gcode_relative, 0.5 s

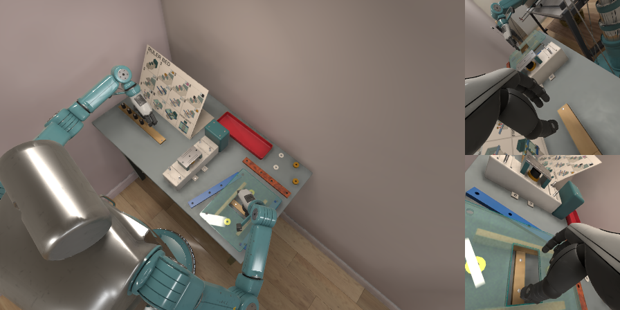R 419 -295 73, 0 -1 -100, 67 75 -1, 48, tips 15 4 125, 15 90 125, 6 44 74. L 519 254 136, 0 0 -100, 20 98 0, 34, tips 15 -22 124, 24 -72 125, 6 -72 125. Base. Camera 111 -334 1120, 41 16 -90, 49 -87 7

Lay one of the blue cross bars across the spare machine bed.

T1 G91 G1 X-1.1 Y1.7 Z-14.3 A0.5 B-0.2 C0.0 S48.6
T2 G91 G1 X-0.1 Y0.5 Z-0.1 A0.0 B0.0 C0.0 S35.0
